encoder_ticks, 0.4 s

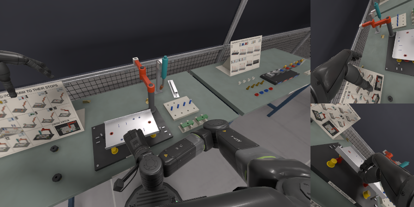R joints 50 16 -99 130 -18 -97 74, 318 60 109, 48 8 -88, 78 41 46, 0, tips 18 43 122, 21 55 126, 5 52 125, -13 50 121, -27 51 109. L joints 83 70 -50 97 97 -87 -7, 451 362 371, 0 0 -100, -82 57 0, 96, tips 15 12 123, 21 -106 124, 4 -106 125, -13 -107 122, -28 -104 102. Torso joints 372. Base. Head -9 47. Camera 71 -10 614, 67 -11 -73, -15 -99 0
2618,2233,923,3530,1840,945,2885,0,18,43,122,21,55,126,5,52,125,-13,50,121,-27,51,109,2989,2845,1484,3149,3148,1063,1963,96,15,12,123,21,-106,124,4,-106,125,-13,-107,122,-28,-104,102,372,0,0,2048,1947,2582

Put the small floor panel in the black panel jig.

2610,2235,912,3521,1823,952,2890,0,16,76,104,19,26,110,5,42,118,-11,45,119,-27,51,109,2989,2846,1484,3150,3148,1063,1964,96,15,12,123,21,-106,124,4,-106,125,-13,-107,122,-28,-104,102,372,0,0,2048,1947,2582
